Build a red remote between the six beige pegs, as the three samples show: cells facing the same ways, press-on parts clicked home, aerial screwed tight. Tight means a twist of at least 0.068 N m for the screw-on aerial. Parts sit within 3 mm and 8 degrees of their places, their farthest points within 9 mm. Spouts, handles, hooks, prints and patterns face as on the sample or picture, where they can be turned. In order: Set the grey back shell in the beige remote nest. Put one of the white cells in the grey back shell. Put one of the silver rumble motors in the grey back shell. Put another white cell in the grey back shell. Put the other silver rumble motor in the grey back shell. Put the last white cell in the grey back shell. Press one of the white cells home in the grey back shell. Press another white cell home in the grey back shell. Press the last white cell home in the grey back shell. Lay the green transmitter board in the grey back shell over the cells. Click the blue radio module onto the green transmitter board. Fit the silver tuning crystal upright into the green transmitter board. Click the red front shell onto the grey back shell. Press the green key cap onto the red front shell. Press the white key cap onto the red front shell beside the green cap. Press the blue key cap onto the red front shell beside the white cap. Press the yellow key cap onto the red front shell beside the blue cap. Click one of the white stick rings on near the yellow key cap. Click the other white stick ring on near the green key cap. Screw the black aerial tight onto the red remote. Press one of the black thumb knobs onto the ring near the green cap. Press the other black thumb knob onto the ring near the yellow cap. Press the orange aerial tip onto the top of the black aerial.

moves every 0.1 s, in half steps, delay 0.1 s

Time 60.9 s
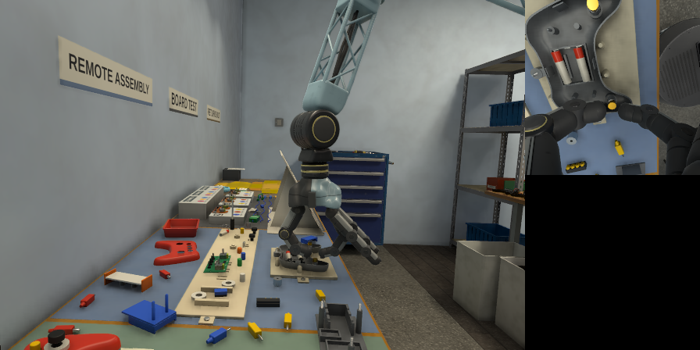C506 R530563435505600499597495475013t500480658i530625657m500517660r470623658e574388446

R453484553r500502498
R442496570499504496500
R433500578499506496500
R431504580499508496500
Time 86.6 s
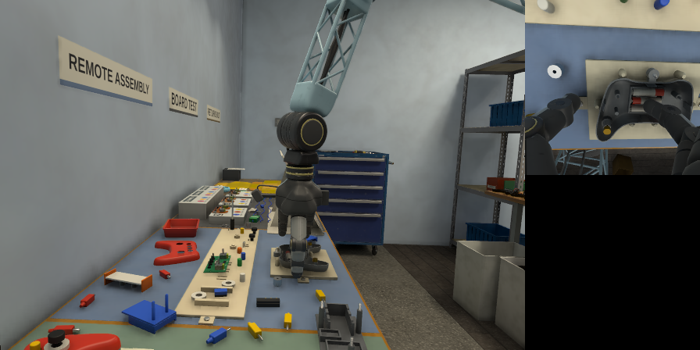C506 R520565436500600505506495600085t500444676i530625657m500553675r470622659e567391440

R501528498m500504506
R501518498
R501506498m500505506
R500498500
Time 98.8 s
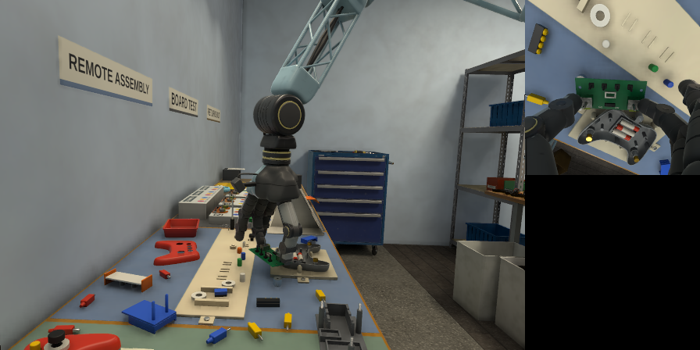C506 R506558429498600503446496584076t500446676i530595676m500545676r470595676e571393448

R461508455501446502500e479528500
R462508453501444502500e479528502
R460510453501444502500e477532501
R459508455501446502500
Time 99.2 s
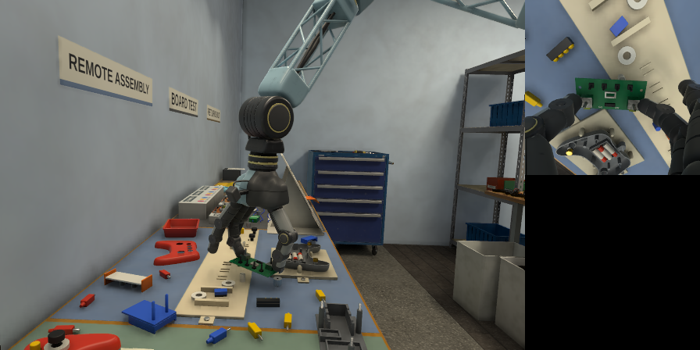C506 R496560419495600503415494552076t500446676i530595676m500545676r470595676e566401449

R458508452499448502500
R460508453499450502500
R461510455499456502500e476534495
R464510458501464502500e478532496
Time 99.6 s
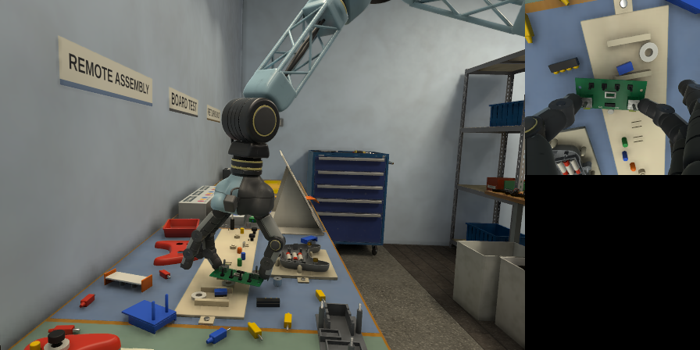C506 R489561410493600501403493522076t500446676i530595676m500545676r470595676e562406448

R468510466501474502500e479530494
R475510472500480500500e481524492
R483512480500486500500e485520494
R489514486
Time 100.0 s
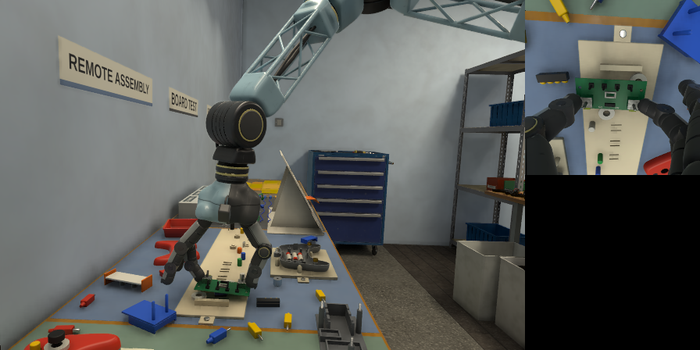C506 R483564403493600500400493503076t500446676i530595676m500545676r470595676e557413446

R495510494499498502500
R499506498
hold
hold
R502486501
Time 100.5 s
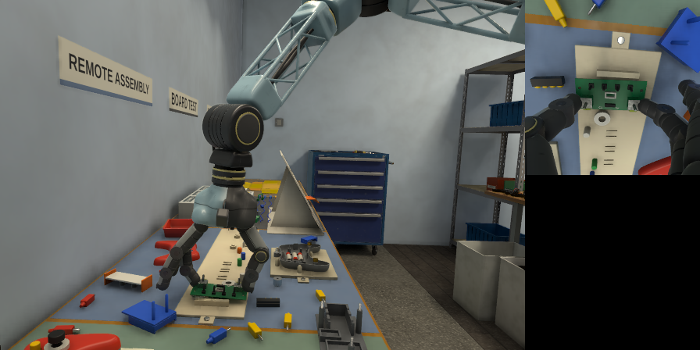C506 R482565402492600500400492502076t500446676i530595676m500545675r470595676e556414446

R505468506500502500500
R518454522500510500500
R536452542500524500500e540452518
R555468562499546498500
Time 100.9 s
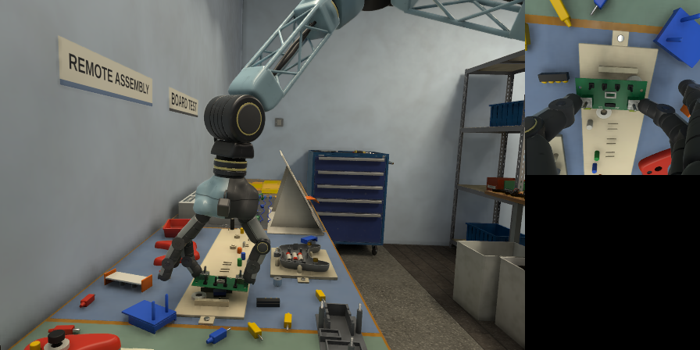C506 R483559404492600500400492504076t500446676i530595676m500545675r470595676e559409446

R565488576497568497500
R570500581497584497500e540458512
R570502579497590495500
R570502579495592494500
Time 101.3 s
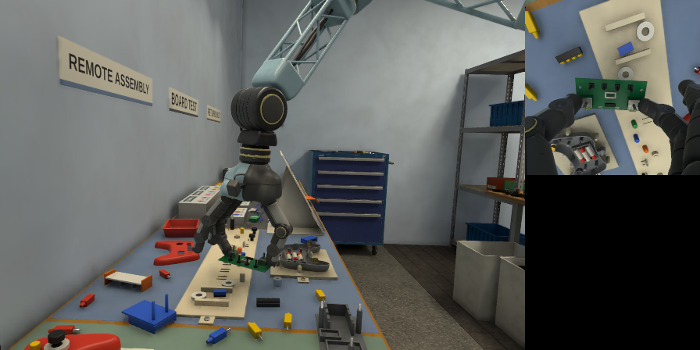C506 R497555420494600502416494553076t500446676i530595676m500545675r470595676e570397450

R565502577495592496500e533468508
R569504579496592499500e536472511
R570504581496588499500
R566504574496574499500
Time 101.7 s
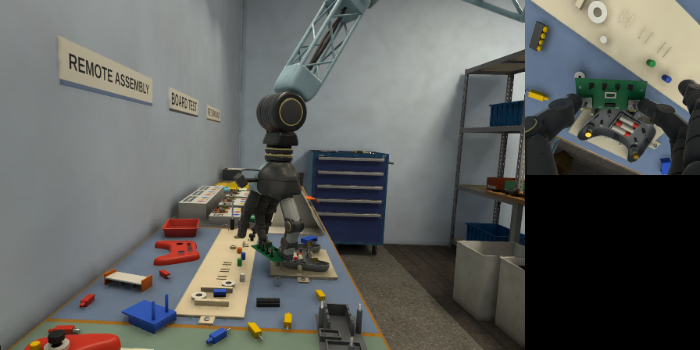C506 R510556434497600501459498591076t500446676i530595676m500545675r470595676e575392451

R555504566498558499500
R542512548498538499500
R528516533500522500500
R516514517
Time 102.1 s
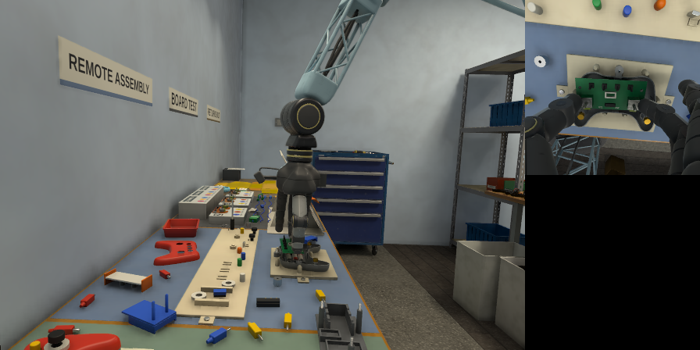C506 R522558448497600499503501600076t500446676i530595676m500545675r470595676e582389454

hold
hold
hold
R499504498497498497500e507512519
